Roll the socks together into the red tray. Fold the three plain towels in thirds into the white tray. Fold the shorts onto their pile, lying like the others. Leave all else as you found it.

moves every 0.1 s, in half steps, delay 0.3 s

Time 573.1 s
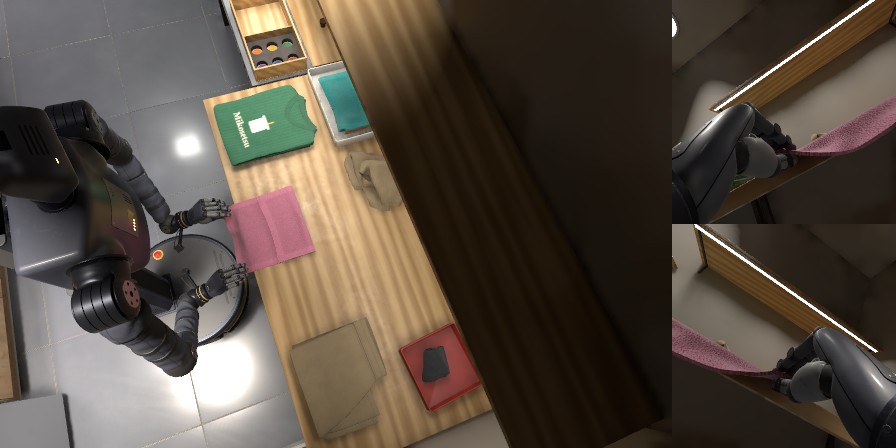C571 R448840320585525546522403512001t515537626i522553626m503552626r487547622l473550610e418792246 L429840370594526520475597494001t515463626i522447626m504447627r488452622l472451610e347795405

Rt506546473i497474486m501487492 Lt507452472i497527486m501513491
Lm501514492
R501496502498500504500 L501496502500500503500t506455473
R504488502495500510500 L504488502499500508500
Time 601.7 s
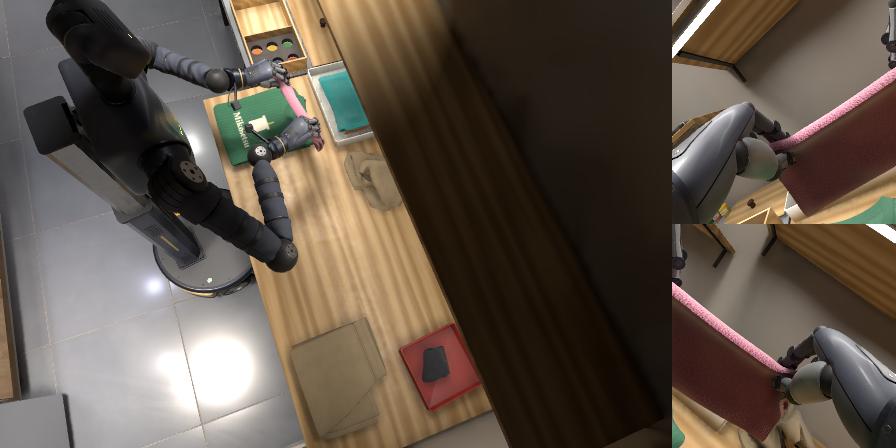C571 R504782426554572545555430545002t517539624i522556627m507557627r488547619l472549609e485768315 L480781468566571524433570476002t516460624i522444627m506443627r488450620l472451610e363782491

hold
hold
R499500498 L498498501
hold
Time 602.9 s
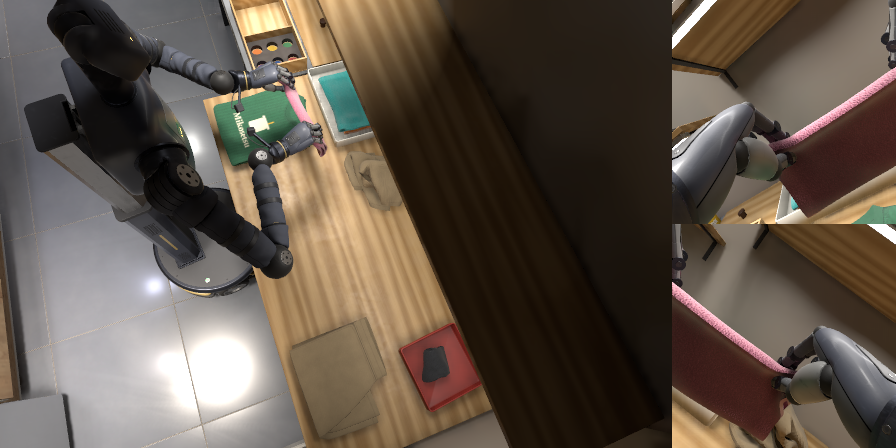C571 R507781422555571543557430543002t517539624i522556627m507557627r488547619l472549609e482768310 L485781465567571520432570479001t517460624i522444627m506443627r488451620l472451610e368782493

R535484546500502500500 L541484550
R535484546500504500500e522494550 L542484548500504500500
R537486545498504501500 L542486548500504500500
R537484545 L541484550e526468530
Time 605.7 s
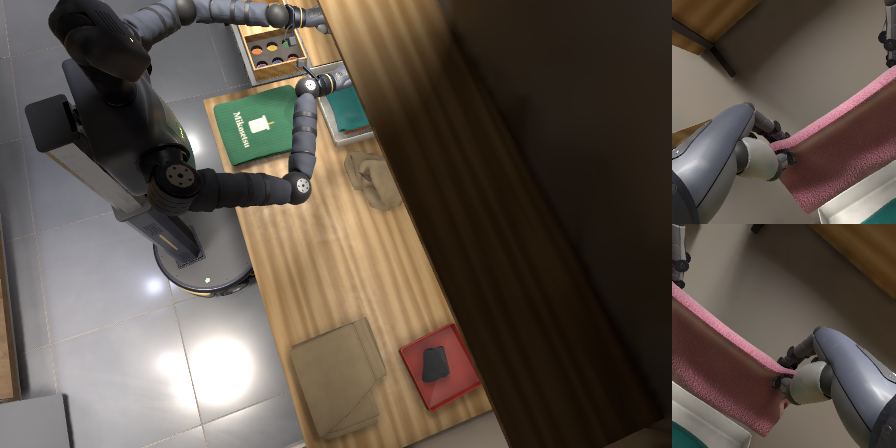C571 R543769468558574534564433538002t516539624i522556627m507557627r488547619l472549609e494759362 L526769513566574512427567486001t517460624i522444627m506443627r488451620l472451610e397754513

R500540500e501540502 L499540498e500540500
R500540500e501540502 L499538498e500540500
R499540498e500540500 L500540500e500540500
R499536498e500538500 L500538500e501536502
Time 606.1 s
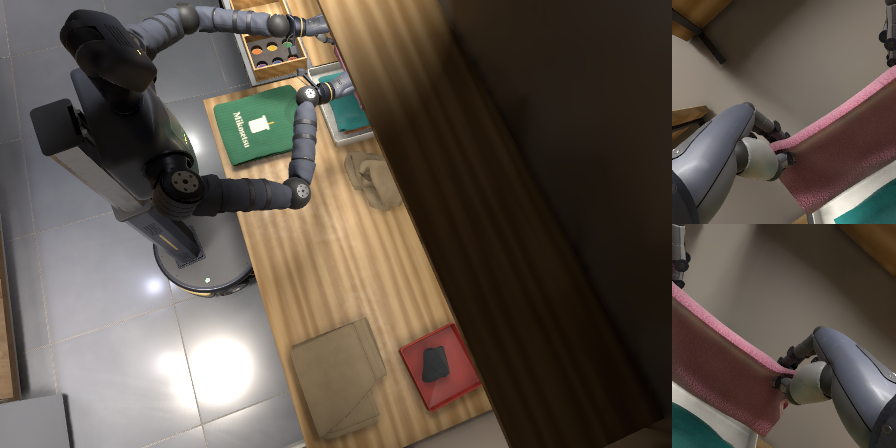C571 R543779468558574534564433538002t516539624i522556627m507557627r488547619l472549609e493768362 L526779514566574512427567486001t517460624i522444627m506443627r488451620l472451610e397763512

R500536500e500538500 L500536500e500536503
R500538500e501540502 L497536500e498538501
R500536500e501538502 L498536501e500538503
R500526500e503534500 L500526500e501532504
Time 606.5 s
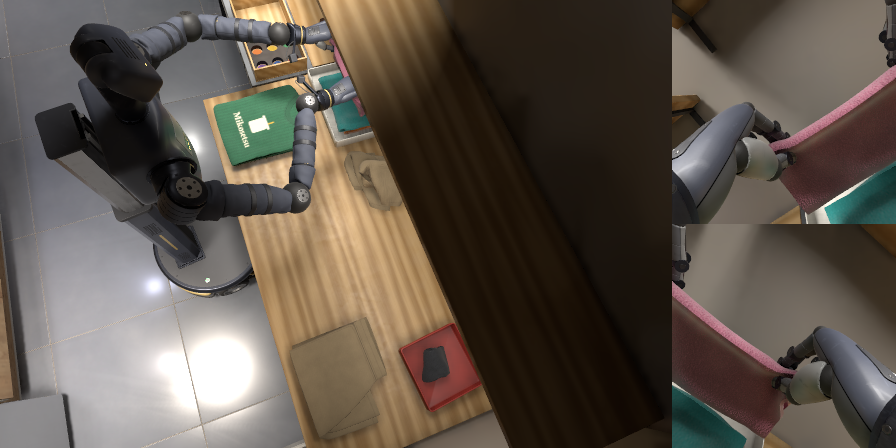C571 R543788468558574534564433538002t516539624i522556627m507557627r488547619l472549609e493777362 L526788513566574512427567486001t517460624i522444627m506443627r488451620l472451610e397771513

L500512500e501516504
R500500497 Le501504502
hold
hold
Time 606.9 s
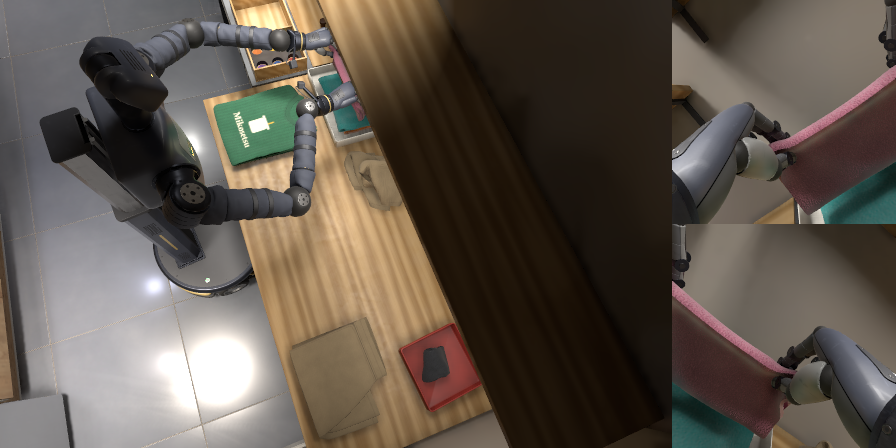C571 R543795469558574534564433538002t516539624i522556627m507557627r488547619l472549609e494785362 L526795514566574512427567486001t517460624i522444627m506443627r488451620l472451610e397779513

hold
hold
hold
hold
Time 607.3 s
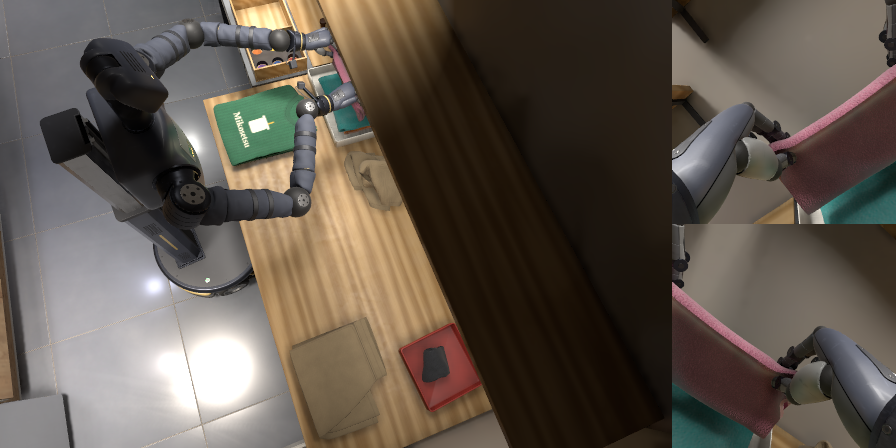C571 R543794468558574534564433538002t516539624i522556627m507557627r488547619l472549609e494786362 L526794513566574512427567486001t517460624i522444627m506443627r488451620l472451610e397780513

hold
R505500503 L507500502
R514502507500500503500 L515500505501500502500
R525502510 L524502509500500503500
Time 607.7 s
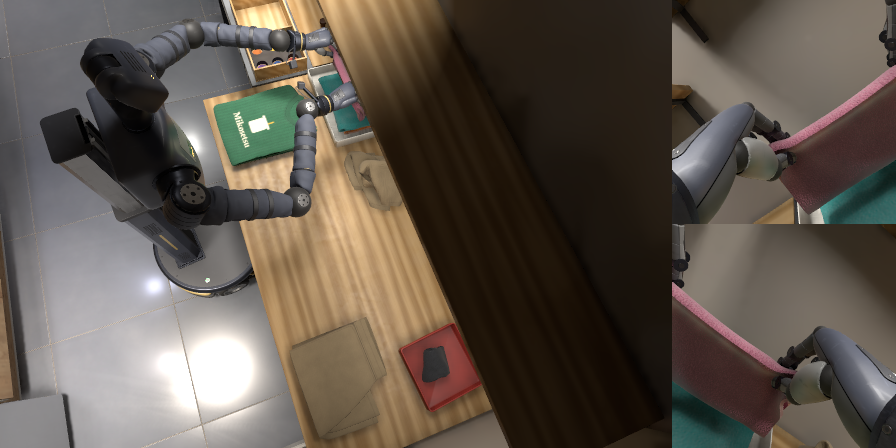C571 R543794468558574534564433538002t516539624i522556627m507557627r488547619l472549609e494786362 L526794513566574512427567486001t517460624i522444627m506443627r488451620l472451610e397780513

R532504512498500501500 L530504511
R535508512497500503500 L535508512500502503500
R536512514498500504500 L536510514501500504500
R533514514498500504500 L534512515500500503500
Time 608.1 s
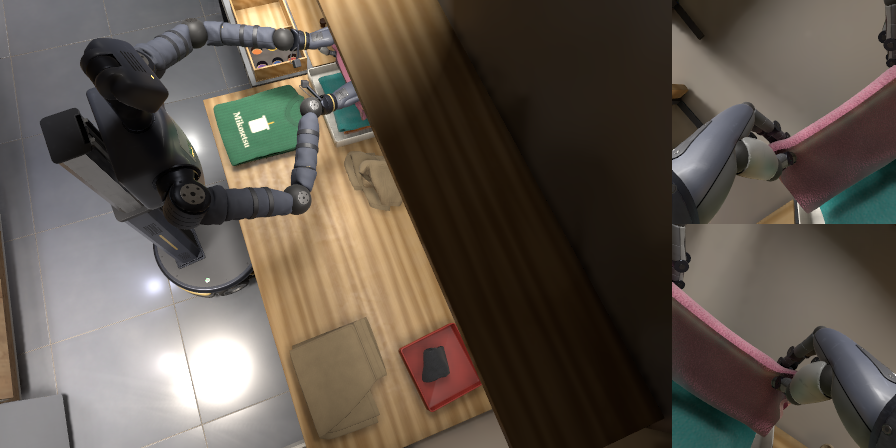C571 R547795470557575534565434538002t516539624i522556627m507557627r488547619l472549609e494785363 L530795515565575512426566486002t517460624i522444627m506443627r488451620l472451610e400779513

R532516512 L532516512500500503500
R528518510500500503500 L526518512500500503500
R525520510498502504500 L525518510500500503500
R522524510498502504500e497488521 L524524509500500506500
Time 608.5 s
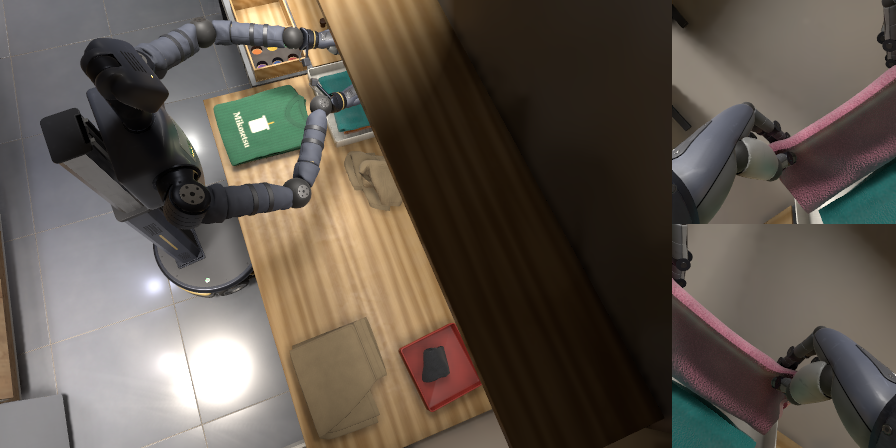C571 R554798473555577532566436539002t516539624i522556627m507557627r488547619l472549609e494782368 L537798518563576512425564486002t517460624i522444627m506443627r488451620l472451610e408775511

R521528508497500505500 L522528507498500507500
R518532505497500505500 L518534508498500507500
R512536505497500505500 L514534507500500506500
R504536502495500507500 L504534502501500507500
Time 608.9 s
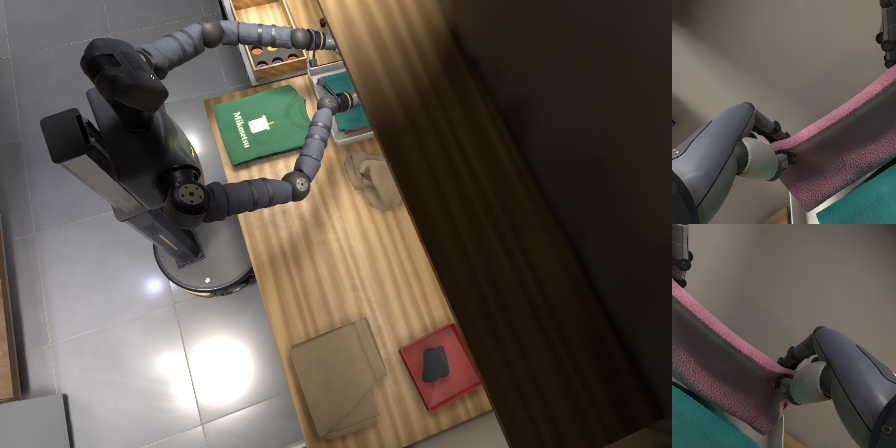C571 R559803475553579531568438539002t516539624i522556627m507557627r488547619l472549609e493781373 L543803520561579511422562486002t517460624i522444627m506443627r488451620l472451610e414773508

R495532497495500507500 L493532498499500508500
R485530492494500508500 L485530495498500510500
R478530490495500510500 L478528490498500513500
R474528488495500510500 L474528488498500513500
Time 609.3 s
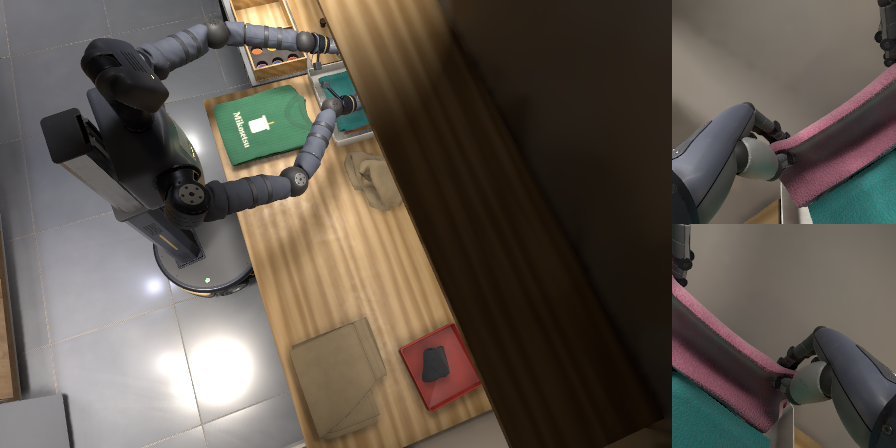C571 R561810476549582529571443541002t516539624i522556627m507557627r488547619l472549609e491780377 L545810521557582511419558486002t517460624i522444627m506443627r488451620l472451610e420770506

R474528488495500510500 L472528490498500510500
R472528490495500510500 L472530490498500510500
R474528491494500508500 L472530490498500510500
R474528488494500508500 L474528488499500508500
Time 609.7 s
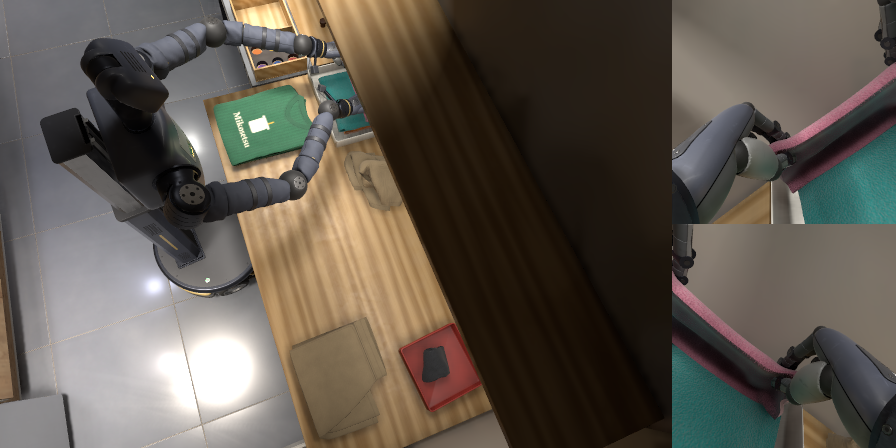C571 R556817474544586526574449543002t516539624i522556627m507557627r488547619l472549609e490783375 L540817519550586509415551485002t517460624i522444627m506443627r488451620l472451610e418770507

R473524487495500510500e501506486 L473524487499500508500
R471516488497500508500 L471516488499500508500
R470508487497500505500 L468506488498500507500
R468506488 L467504486
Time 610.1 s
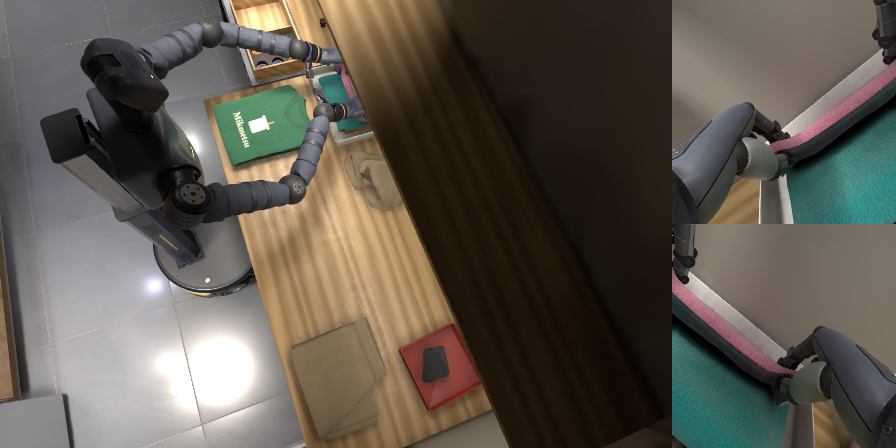C571 R551822472539589523577455545002t516539624i522556627m507557626r488547619l472549609e490786372 L535822517545589508412546484002t517461624i522445627m506443627r488451620l472451610e414773509

R471502488 L470502489500500503500
R476500491498500501500 L476502491
R483500493 L483502493
R490502495 L492500497
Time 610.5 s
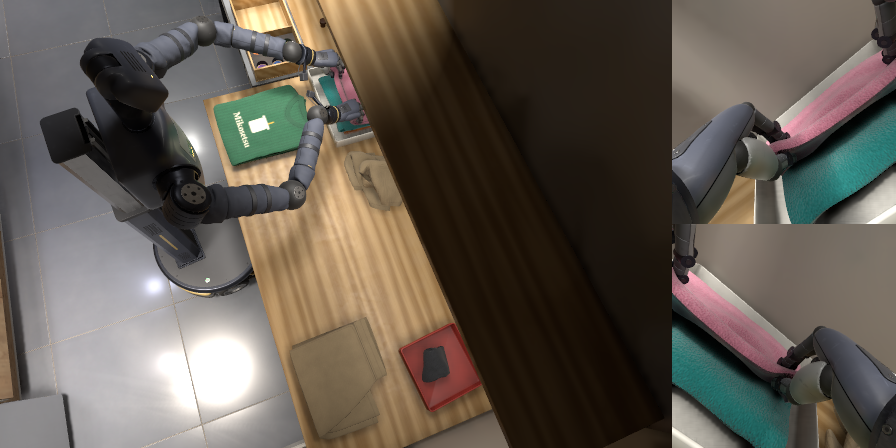C571 R544825469535591521579459546002t516539624i522556627m507557626r488547619l472549609e490788369 L527825514541591508411542483001t517461624i522445627m506443627r488451620l472451610e408774511

R497500497
hold
hold
hold
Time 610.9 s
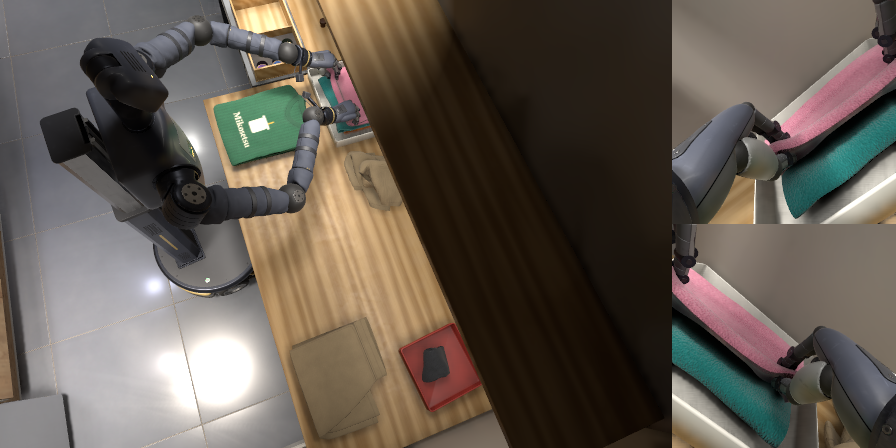C571 R541825468535591521579459546002t516539624i522556627m507557626r488547619l472549609e489790366 L524825513540591508410541484001t517461624i522445627m506443627r488451620l472451610e405775512

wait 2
R499504498 L499502498
R499508498 L499506498
R496510498 L496510498
R496508498t505540477m498485493 L497510500t504460477i497527487
R499506498498500501500t503532484i497478490m498488494r500502501l500502500 L497504500500500503500t503469484i497520491m499512494r500499500l500497500
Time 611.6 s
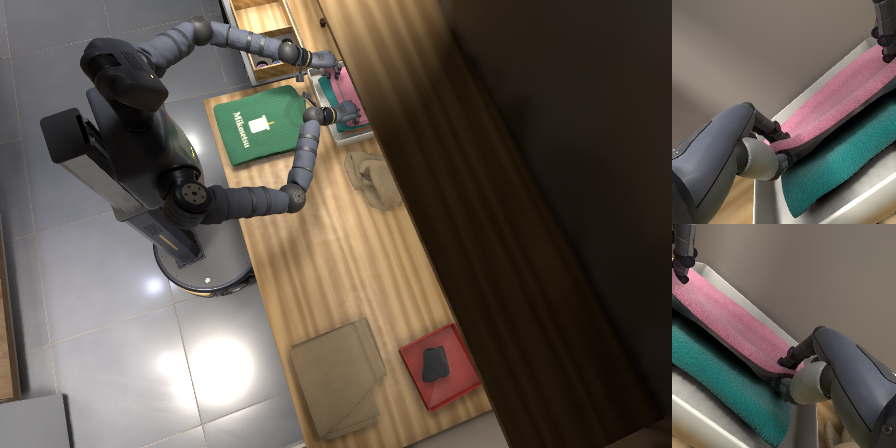C571 R541825468535591521579459546002t516539624i522556627m507557626r488547619l472549609e489790366 L524825513540591508410541484001t517461624i522445627m506443627r488451620l472451610e405775512

R499502498t500514495i498491496m498495497r499508502l499506500 Lt500488495i499508496m498504497r500494501l500493500
R499500498500500503500t499498500i499505500m498502499r499513502l500510500 L499498498t498503500i498497499m498498499r500490502l500491500
R499498498498500504500i498501498m498500499r499510502l500507500 L499498498500500503500t497503500i497498499m499499499l500493500
Rt499493500i499505498m498504499r500512501l500507500 Lt498508501i497494499m500495499r500492501l500493500
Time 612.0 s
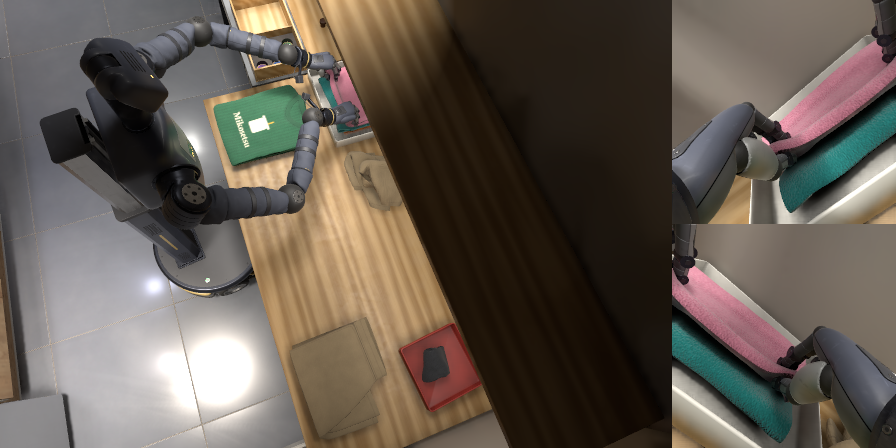C571 R540827468535591520579459546003t516538625i522556627m506557626r488547619l472549609e489791366 L524827512540591508410541484002t517461624i523445627m506443627r488450620l472451610e404776512

R498496501t499497499i499501497m499502498r500503500l500505500 L499498498498500501500t498505500i498497499m500497499r500497500l500494500
R497496500498500501500t499492499i500506498m499507499r500506500l500507500 L497498500498500501500t499508499i498493498m500493499r500495500l500493500
Rt500496500i500503500r500502500l500506500 L499496498500500503500t500503499i500497500m500497500l500495500
R500496500t500495500i500505501m500506501r500505500l500507500 L499496498t500504500i501495501m500495501r500494500l500493500
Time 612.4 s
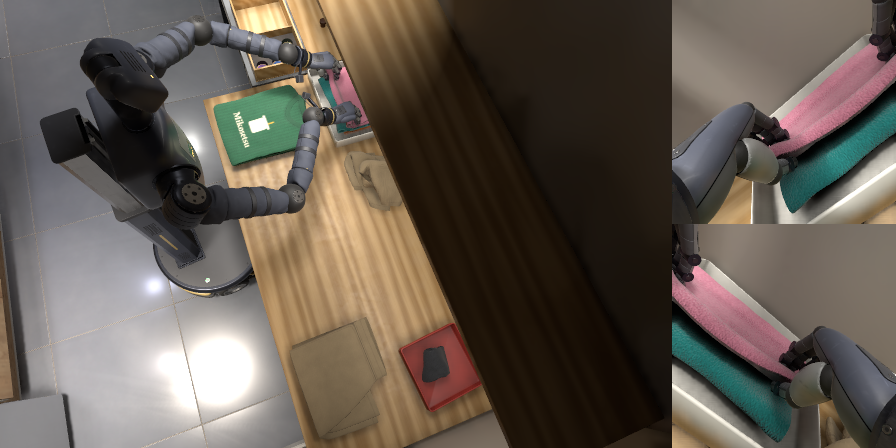C571 R540826467533592519580461546013t515533625i521561625m504560625r488562622l472560609e489790366 L523826512538592508409539483013t515468625i521439625m504439625r488439622l472440609e405775512

R499496498500500503500t500496500i500505501m501505500r500506500l500507500 Lt500504500i501495501m500495500r500494500l500493500
Rm501503500 L496498498500500503500
R496498498498500501500t500496500i500504500m501503500r500504500l500504500 Lt501503500m500497500r500497500l500497500
R493500498498500501500t500496500i500503500m500503500r500503500l500503500 L496498498t501503500i500497500m500497500r500497500l500497500
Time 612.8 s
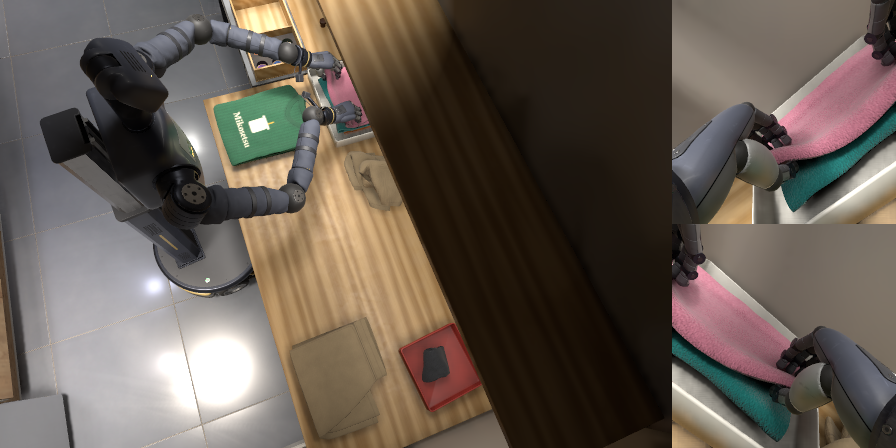C571 R540826467533593519580462547024t515527624i521566625m503567625r487566622l472568609e489790367 L523826512537593507409538483024t514473624i520433625m504434625r488434622l472432610e405774513

R493498498t500496500i500504500m500504500r500504500l500504500 L495498497500500503500t500504500i500496500m500496500r500496500l500496500
R495498497500500503500t500496500 L493498498t500504500i500496500m500496500r500496500l500496500
R495498497t501496500i500504500m500504500r500504500l500504500 L495498497498500501500t500504500i500496500m500496500r500496500l500496500e500488506
R495500497497500503500t501496500r500503500l500503500 L495500497498500501500t500504500i500497500m500497500r500497500l501497500e500488506
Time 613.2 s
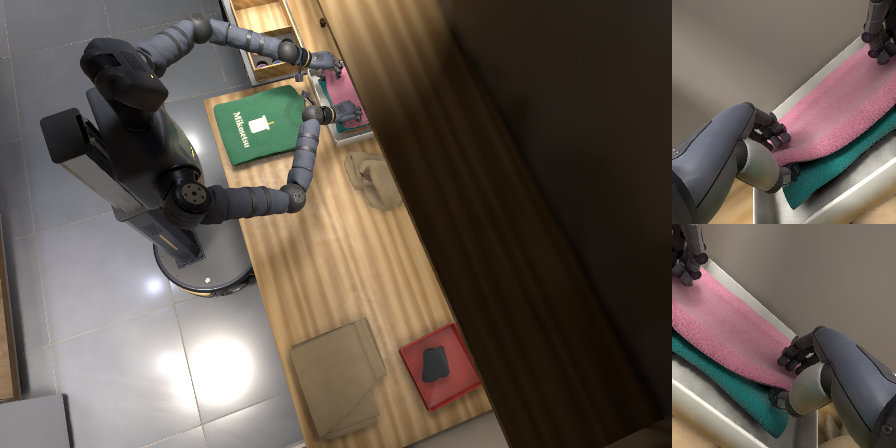C571 R539826467531593518581464547033t514522624i521571625m504571625r487572622l472574609e489790366 L522826512536593507408536483033t515477624i521429625m504429625r488429622l472427610e404773513

R494500500t500496500i500504500m500504500r500504500l500504500e506492500 L496498498500500503500t500504500i500497500m500496500r500496500l501496500e500492503
R494496500500500503500 L493498498e497496503
R495496497500500503500t500497500i500503500m500503500r500503500l500503500 L493496498500500503500t500503500i500497500m500497500r500497500l500497500e497496503
R492496497 L492496497498500504500
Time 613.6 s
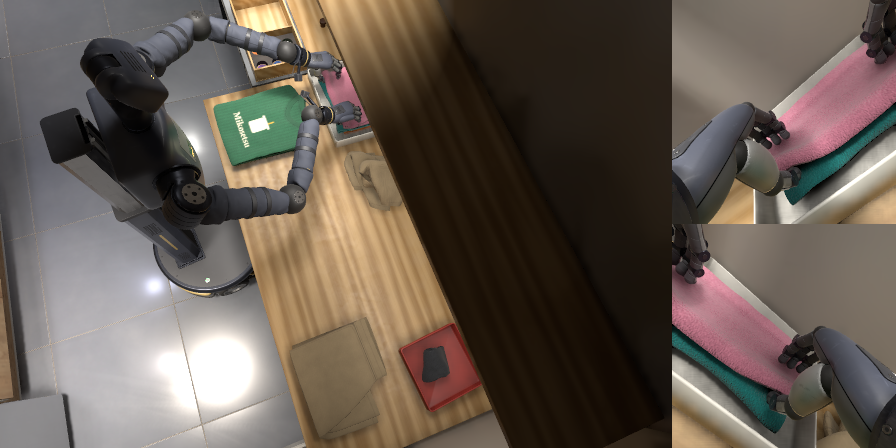C571 R538825466529594517581466547042t515518624i521576625m504576625r487576622l472578609e490790366 L521825511534594507408535483042t515482624i521424625m504424625r488424622l472422610e404772514

R492496497497500503500t500497500i500502500m500502500r500502500l500502500 L493496495t500503500i500497500m500498500r500498500l500498500
R495498497498500504500 L495496497500500503500
R493496498 L493496498501500504500
R492492497498500501500 L492492497
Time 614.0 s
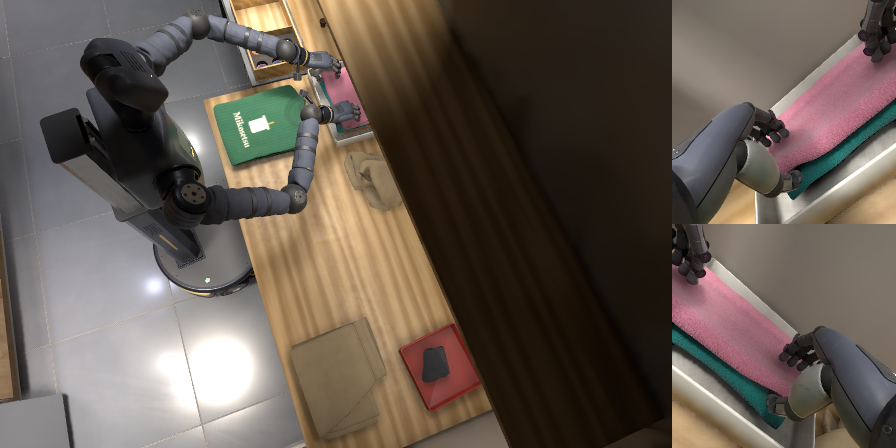C571 R536825466528595517582467548049t515515624i521579625m504579625r487579622l472582610e490789365 L519825511532595506407532482049t515485624i521421625m504421625r488421622l473418610e403771515

R490486495 L490488495
R490484495 L489484496
R489484496 L489484496
R490482495 L490480495
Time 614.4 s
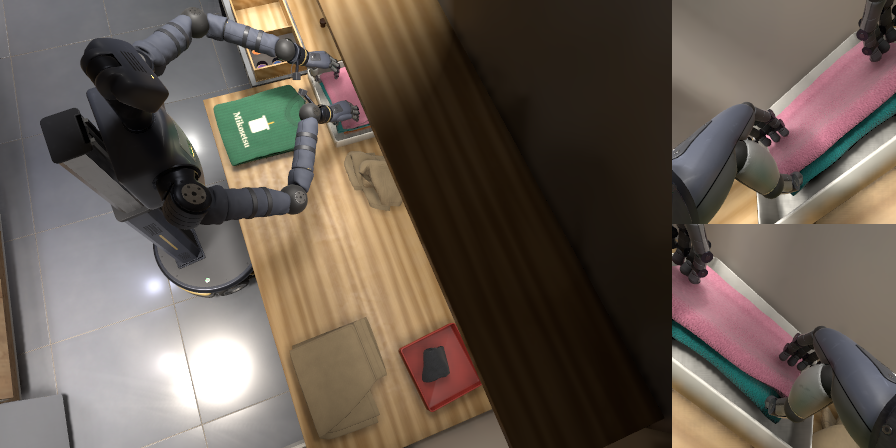C571 R535824465526595516582469548051t515513624i521580625m504580625r487580622l472583610e491789365 L518824510530595506406531483052t515487624i521420625m504420625r488420622l473417610e403770515

R492476497 L492476497
R493474495 L492474497
R493472498 L493474495
R493474498 L495474497
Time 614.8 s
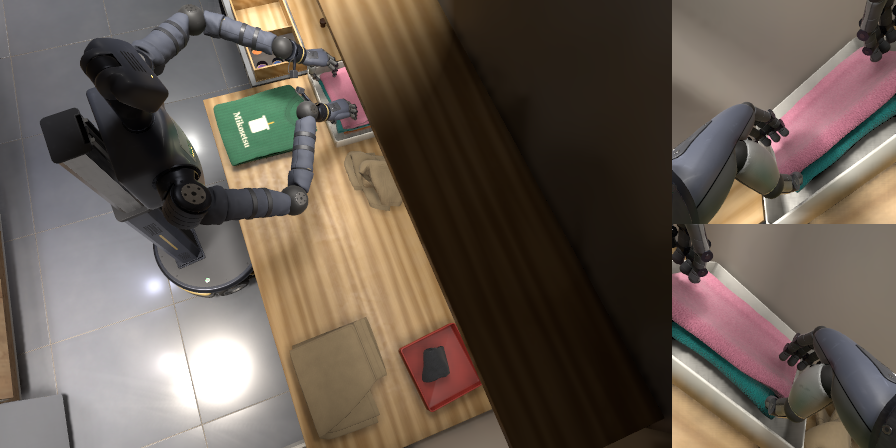C571 R532820464526595515582469548051t515513624i521580625m504580625r487580622l472583610e491788364 L516819509530595506406531483052t515487624i521420625m504420625r488420622l473417610e400768517

R493476498 L493476498
R496486498 L496484498
R499494498 L499494498
hold
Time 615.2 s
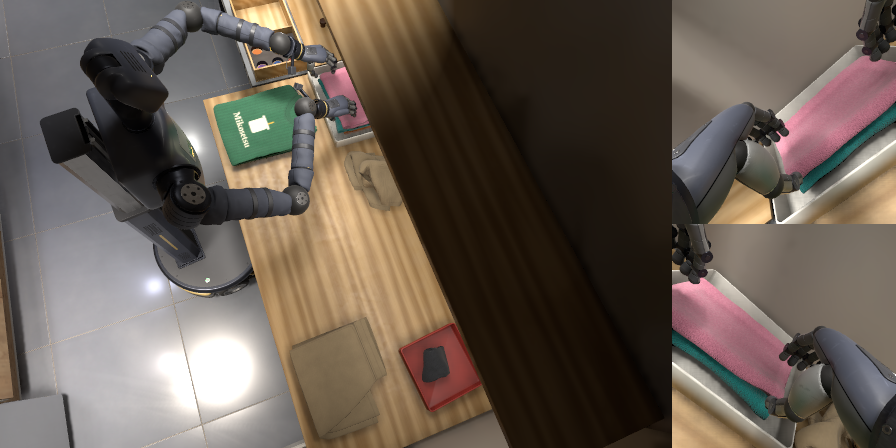C571 R531814464526595515582469548051t515513624i521580625m504580625r487580622l472583610e492787364 L514814508530595506406531483052t515487624i521420625m504420625r488420622l473417610e399766518

R500500500
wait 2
R499488493 L493488495499500498500
R500474482500502503500i500501500m500501500r500501500l500501500 L486474491500500497500
R502458469498504504500 L475458487502500496500
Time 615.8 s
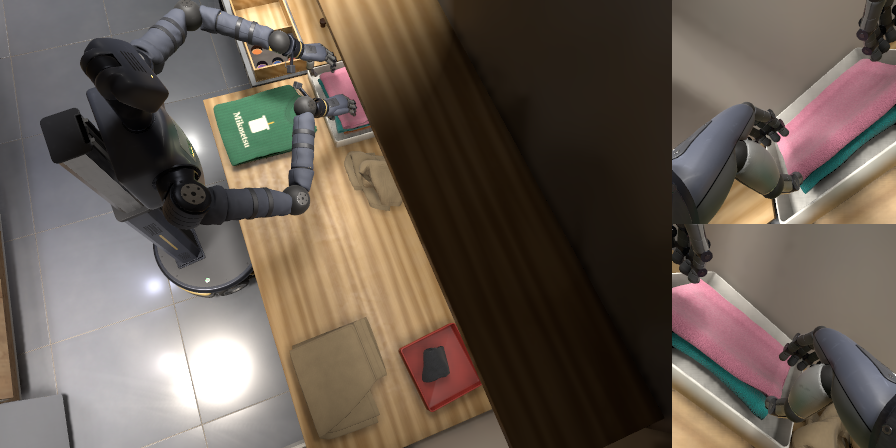C571 R531813463526595515582470548051t515513624i521580625m504580625r487580622l472583610e493786364 L514813508530595506406531483052t515487624i521420625m504420625r488420622l473417610e398765518

R501446459498506504500t500499500i500502500m500502500r500502500l500501500e520476474 L469448482500500494500
R505442451498506504500 L465442478500500494500
R509450444497506505500t500499500l500501500 L462444475502502493500
R514466440497506505500t500499500 L459452472502506493500e462478512
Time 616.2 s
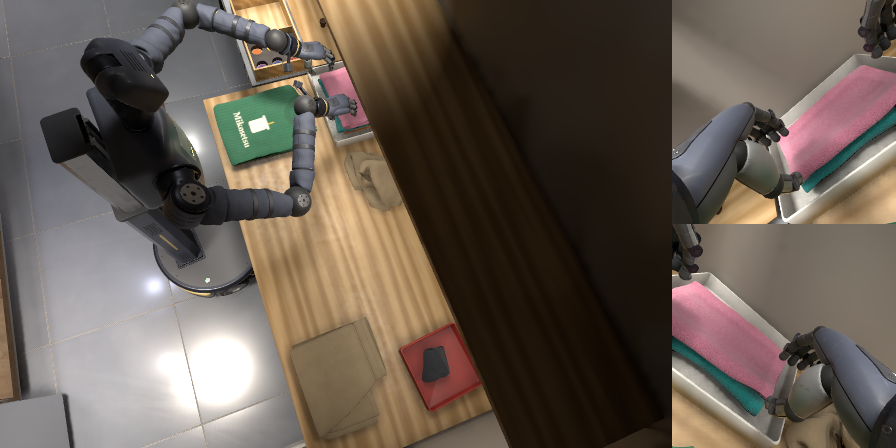C571 R531808460525596514583471547052t515513624i521580625m504581625r487581622l472583609e494785361 L511808506532595506407532483052t515487624i521420625m504420625r488420622l473417610e395764520

R518478439497506503500t500499500i500501500m500501500r500501500l500501500 L459460472500512494500
R521486436497504503500t500499500 L461464470499518496500
R523490432498504504500t500498500i500501500r500501500l500501500 L462466469498522494500
R526490429500504503500t500499500 L462470469498522494500
